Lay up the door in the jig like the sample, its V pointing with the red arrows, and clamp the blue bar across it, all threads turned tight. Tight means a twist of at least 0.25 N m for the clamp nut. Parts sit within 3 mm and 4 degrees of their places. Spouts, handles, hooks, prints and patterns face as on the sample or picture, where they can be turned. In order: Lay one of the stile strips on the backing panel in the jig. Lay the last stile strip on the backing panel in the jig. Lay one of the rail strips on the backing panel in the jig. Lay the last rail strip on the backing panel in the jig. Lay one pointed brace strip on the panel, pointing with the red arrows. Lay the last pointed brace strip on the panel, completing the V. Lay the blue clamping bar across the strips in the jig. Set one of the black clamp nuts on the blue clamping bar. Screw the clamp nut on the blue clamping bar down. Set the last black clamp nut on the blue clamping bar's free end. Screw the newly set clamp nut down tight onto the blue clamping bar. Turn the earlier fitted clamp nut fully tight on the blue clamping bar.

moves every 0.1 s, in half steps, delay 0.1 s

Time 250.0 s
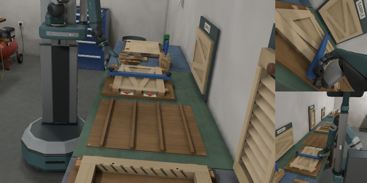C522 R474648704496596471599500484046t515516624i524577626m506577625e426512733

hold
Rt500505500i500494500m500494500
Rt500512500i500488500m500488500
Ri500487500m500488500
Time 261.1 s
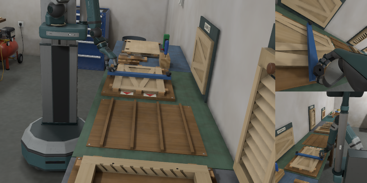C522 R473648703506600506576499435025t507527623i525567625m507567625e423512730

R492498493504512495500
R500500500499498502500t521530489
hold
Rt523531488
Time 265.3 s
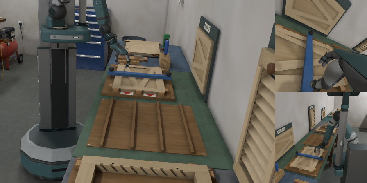C522 R490638699506599510584500446058t515510624i524583626m506583625e429505721

hold
hold
hold
hold
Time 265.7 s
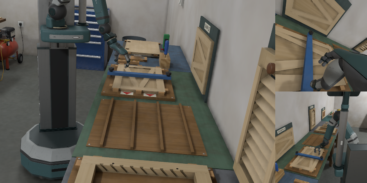C522 R489638700506599510584500446058t515510624i524583626m506583625e429505721

hold
R513500501500498500500t500504500i499499500m500499500
R531500504499494502500t501516499i499493499m500493499
R560498507497490501500t500506500i500497500m500497500
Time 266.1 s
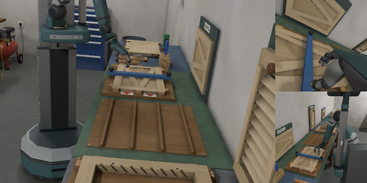C522 R491638700506599510585500447055t515512624i524583626m506583625e429505721

R582498510496486500500t501518497i499490499m500490498
R596498513496484500500t499495500i501500500m500500501
R602496513496484500500t499493501i500501500
R606496515496484500500
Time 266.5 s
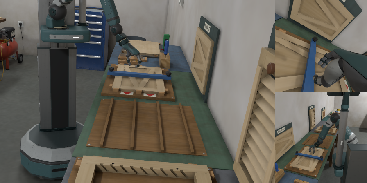C522 R510638702504600508590500456038t516523623i524576625m506576625e436510722

R606498515495484502500t500495501
R606498515496484500500
R606496515496486500500
R604496514496486500500
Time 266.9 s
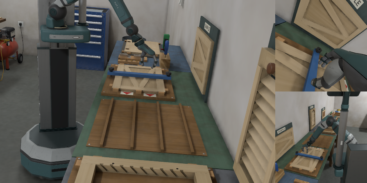C522 R533637705501600504595500468049t515515625i524579625m506579626e445519724

R604498514496488500500
R599498512496488499500
R590498513496490499500
R565498509496492499500
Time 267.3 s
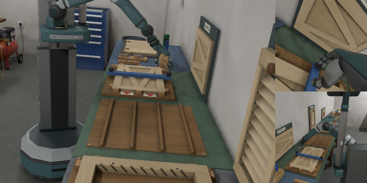C522 R555637707499600501597501477049t515515625i524579625m506579626e454532725

R541498506
R519498501499498497500
hold
R500500500
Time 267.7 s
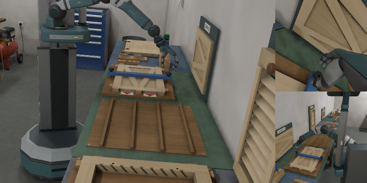C522 R563637708500600500598500480049t515515625i524579625m506579626e459540726

hold
hold
R500508500
R500518500
R498530499
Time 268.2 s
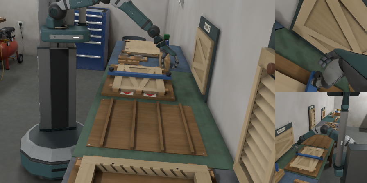C522 R563638708500600500598500480049t515515625i524579625m506579626e459541726

R498538499
R497532497
R496522494500502500500
R493510491
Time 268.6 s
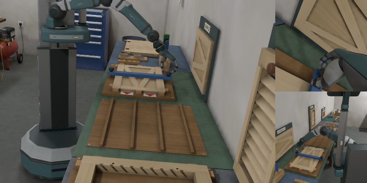C522 R562645708500600500598500479049t515515625i524579625m506579626e460545726

R491504485500502500500
R491500475500504500500
R488500465500506500500m500498499
R484500465500506500500m500497499
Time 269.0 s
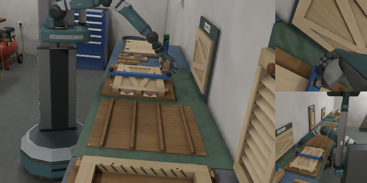C522 R561646704500600500597500477050t515515625i524579625m506581626e460545724

R479500468500506500500i500499500
R468500472m500497499
R460500482501504503500i498493500m500499500
R454500497i498489500
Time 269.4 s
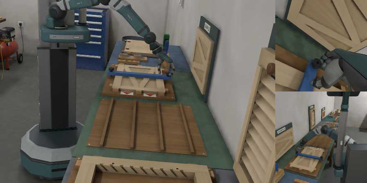C522 R557646698501600500596499474054t515514625i526589625m507578625e458543721

R451500508i498484500m500501501
R461500527500498500500i499482499m500501500
R478500545500494500500i500483499
R497500551500492500500i501499500
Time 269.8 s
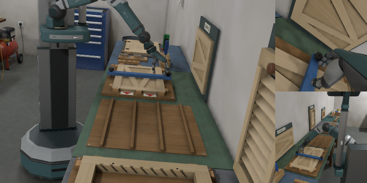C522 R548646701501600500596499473047t515514625i523574625m507579625e455536722

R508500549499490502500i501505501
R517502550499490502500i501507501
R527504545500492500500m501502501
R539504526i500502500
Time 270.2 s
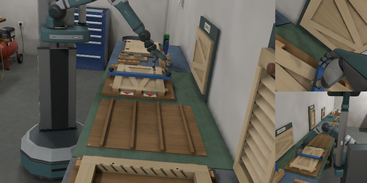C522 R550646711501600500598499480048t515515625i524578626m506577625e456534726

R545502505501498503500
R546500488
R538500476500502500500
R521500470501504498500
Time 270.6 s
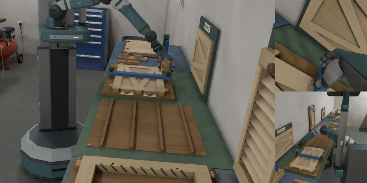C522 R560646711499600500598501481049t515515625i524579626m507579626e459542727

R505500465501506498500
R495498464501506498500
R487500462500506500500m499498500
R482500465500506500500m499497499
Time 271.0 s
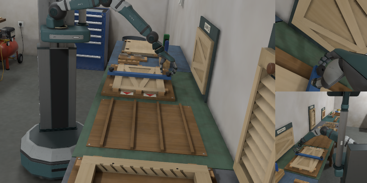C522 R561646704500600500597500477051t515515625i524579626m507582626e460545724

R479500468500506500500
R469498475i499496500
R461500484500504500500i499492499
R454500497i499489499m500501500
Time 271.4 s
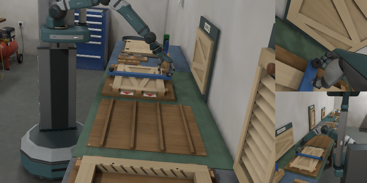C522 R556646698500600500596500473053t515515625i524587626m506578625e458543721

R452500511i499486499
R462500530499496502500i499483499
R477500547499492502500i501487499
R495500550499492502500i501499500
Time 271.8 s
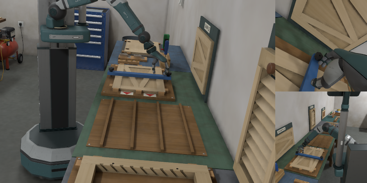C522 R548646701501600500596500474047t515514625i523574624m506579625e455536722

R508502549500492500500i501505501
R518504551500492500500
R527504545499492502500i500504501m501502501
R539504526501494503500
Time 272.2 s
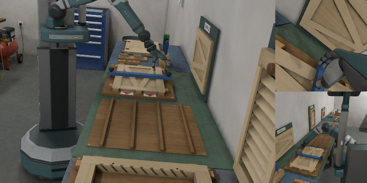C522 R550646711501600500598499479047t515515625i524577625m506577624e456535726

R546504508i500501500m501502501
R546500488500500500500
R539498479t500501500i500499500m500499500
R522500483498500499500t500506499i500497499m499497499
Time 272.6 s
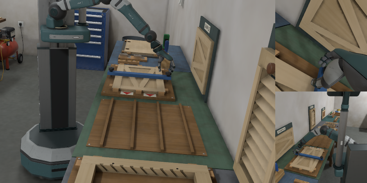C522 R560646711500600500598500481049t515515625i524579625m507579626e459542727

R508500490496496499500t500501500i500499500m500499500
R502500494492490499500t500507499i500497500m500496499
R501502492487484499500t500499500i500500501m500499500
R502502490485482500500
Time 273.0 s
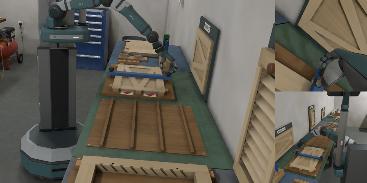C522 R562646709500600495599499486042t515519624i524576625m507576625e460545726

R502502490485482500500i500501500
R502502490486484498500
R502502490486484498500
R502502490485482500500
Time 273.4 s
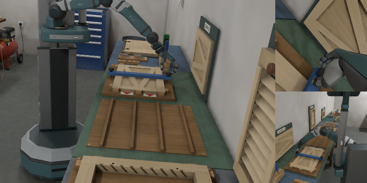C522 R563647706502599484600498499044t515517624i524577626m506576625e461546726

R502502490487482501500
R502502490487484501500
R501502492487484501500
R500502494489488500500
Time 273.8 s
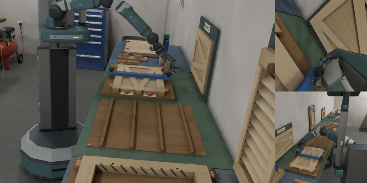C522 R563647704504596474599499513044t515517624i524577626m506576625e461547725

R500500494494492500500
hold
hold
R500500500t500506500i500494500m500495500
Rt500512500i500488500m500489500
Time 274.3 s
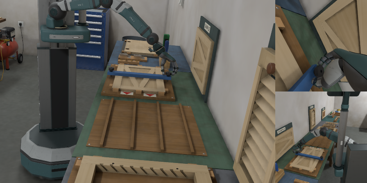C522 R563647703505595470598500517044t515517624i524577626m506576625e461547725

Ri500488500m500489500
Rt500501500i500499500m500499500
Rt501512497i499496498m500498498
Rt503526491i498490496m499491495
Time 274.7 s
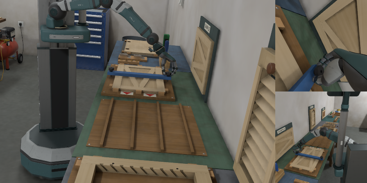C522 R563647703505595470598500517032t515522625i524569626m506569625e461547725

Rt504535486i498484494m499486493
Rt503533487m499486494
Rt503535486i498480494m500484494
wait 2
R503498499506508500500
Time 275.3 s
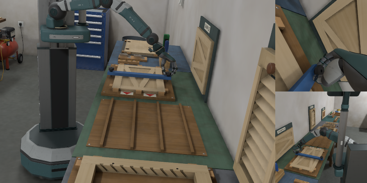C522 R563648703505595470599500517028t516525624i524569625m507568624e461547725

R501498496514518502500
R502498494518522503500
R502498494519524501500i496483494
R501498492518524499500
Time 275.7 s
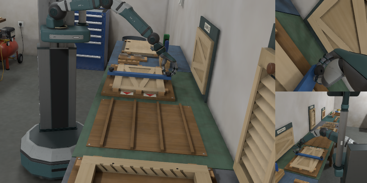C522 R563648703501598480600500505027t514525624i525567625m507568624e461548724

R501498492518526499500
R499498491520526499500
R499498491518526499500t506535486
R498498488514520497500
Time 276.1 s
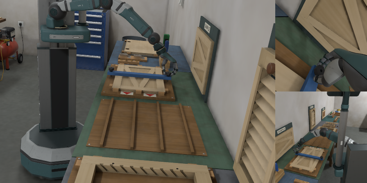C522 R563648703499600493599500486028t514525624i524567625m507568624e461549724

R497498490510514497500
R499498493507512499500
R499498493507510499500
R497498492507510499500
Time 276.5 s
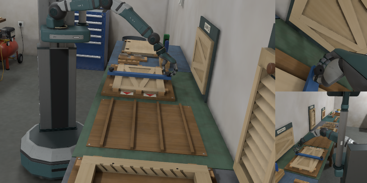C522 R563648702500600500597500477028t516525624i524567625m507568624e461549723

R497498492508512497500
R497500490510518496500
R497498492515522495500
R495498491513520494500
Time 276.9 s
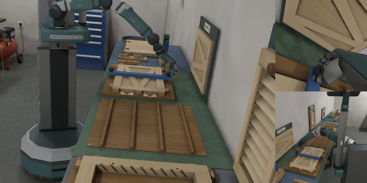C522 R563648702502600506594500467028t516525624i524568625m507568623e461549722

R495500491509514495500
R497498492508510497500m499486496
R497498492507510499500
R495500491507510499500
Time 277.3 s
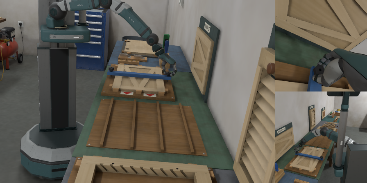C522 R563648702506599512591500458028t517525624i524568625m506568624e460548722

R495500491506510496500
R493500491511516494500
R491500490515522491500
R491500490517524490500
